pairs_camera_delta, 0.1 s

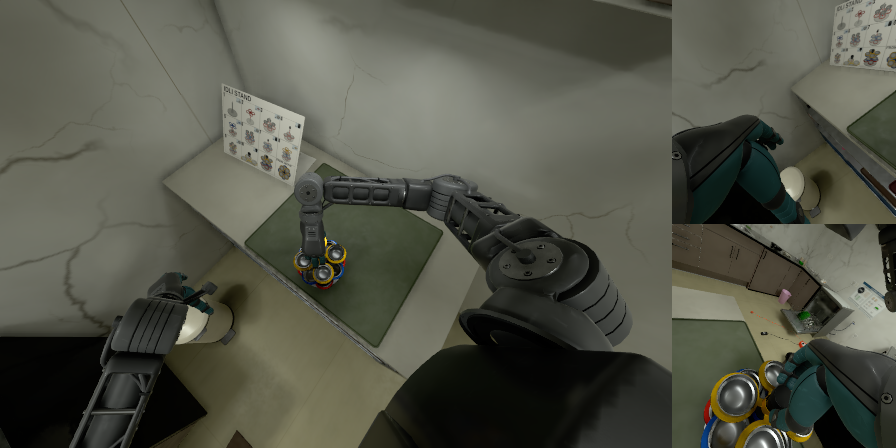R -51 91 697, 0 45 89, 2 89 -45, 36, tips 15 21 124, 24 72 125, 6 72 125, -10 40 66. L -346 172 548, 0 45 89, 76 57 -29, 96, tips 15 12 123, 21 -106 124, 4 -106 125, -13 -107 122. Base. Camera 1674, 0 -45 -89

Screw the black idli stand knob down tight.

R: position x=+0 y=+0 z=-1 rotation rx=-0.1 ry=-8.8 rz=-17.8 grip=-8 thumb thumb_x=+0 thumb_y=+4 thumb_z=+0 index index_x=+0 index_y=-4 index_z=+0 middle middle_x=+0 middle_y=-4 middle_z=+0 ring ring_x=+0 ring_y=+0 ring_z=+0 | L: position x=+0 y=+0 z=+0 rotation rx=+0.0 ry=+0.1 rz=+0.0 | base forward=+0 left=+0 turn_left=+0.0
